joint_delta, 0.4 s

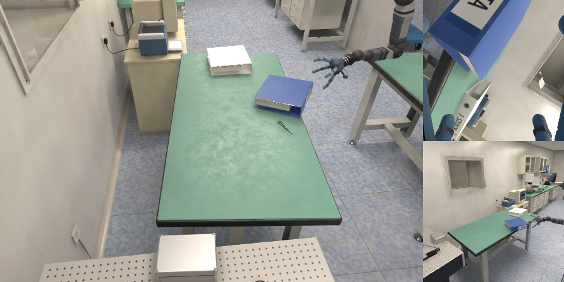R joints 20 -19 117 -1 -30 21, 395 -143 129, 87 -31 -38, 21 -45 87, 150, tips 0 -91 144, 92 0 143, 0 92 143, -92 0 143. Torso joints 426. Base. Camera 1928 935 1049, -43 -64 -64, -83 56 0

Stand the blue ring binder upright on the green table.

R503523333498691651500t500508502i485500505m500485505r514500505
